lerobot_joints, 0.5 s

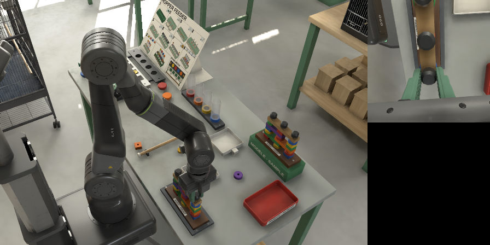R joints 22 14 120 0 45 -115, 294 -164 140, 0 0 -100, 100 4 0, 24. Torso joints 464. Base. Camera -89 -707 1143, 37 60 -71, 86 -51 1
{"j1.pos": 22.0, "j2.pos": 14.5, "j3.pos": 120.4, "j4.pos": 0.3, "j5.pos": 45.2, "j6.pos": -114.6, "grip.pos": 22, "t1.pos": 463.8, "forward.pos": 0.0, "left.pos": 0.0, "turn_left.pos": 0.0}

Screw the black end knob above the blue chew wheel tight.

{"j1.pos": 22.0, "j2.pos": 14.2, "j3.pos": 120.5, "j4.pos": 0.2, "j5.pos": 45.0, "j6.pos": -51.4, "grip.pos": 0, "t1.pos": 463.9, "forward.pos": 0.0, "left.pos": 0.0, "turn_left.pos": 0.0}
